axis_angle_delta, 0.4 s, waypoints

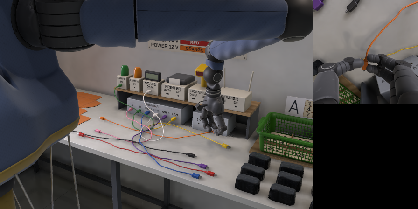R 690 -462 69, 12 -5 -99, 67 74 4, 5, tips 0 -16 158, 15 11 159, -15 12 160. Base. Camera -550 -763 662, 85 39 -35, 42 -91 0

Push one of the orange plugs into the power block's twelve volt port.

position: 0.9 0.4 -0.1; rotation: 0.00 0.01 1.00 16.3; gripper: 0.0; thumb: 0.0 1.3 -0.8; index: 0.0 -0.9 -0.4; middle: 0.0 -1.2 -0.6
base: 0.0 0.0 0.0
